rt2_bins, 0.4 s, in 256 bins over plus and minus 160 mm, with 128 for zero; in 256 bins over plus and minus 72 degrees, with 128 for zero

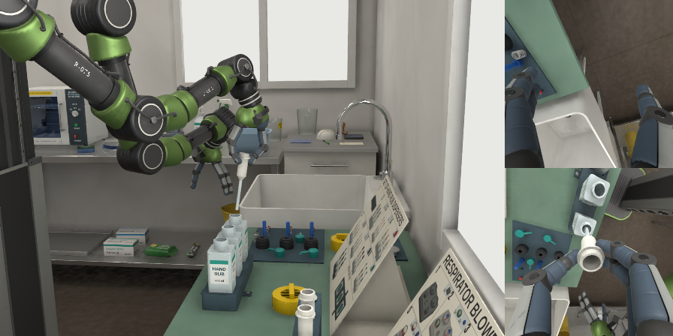R 403 337 319, -19 -10 -98, -87 -43 22, 17, tips 0 -17 145, 12 17 147, -12 17 147. L 231 627 165, 0 0 -100, -91 43 0, 126, tips 0 75 145, 12 -74 147, -12 -74 147. Base. Camera 667 -1071 592, -17 96 -20, 99 17 -2

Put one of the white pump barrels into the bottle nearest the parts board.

0 127 130 128 128 128 128 250 128 128 128 128 128 128 128 128 128 128 128 128 128 128 128 0 128 128 128 128 128 128 128 128 128 128 128 128
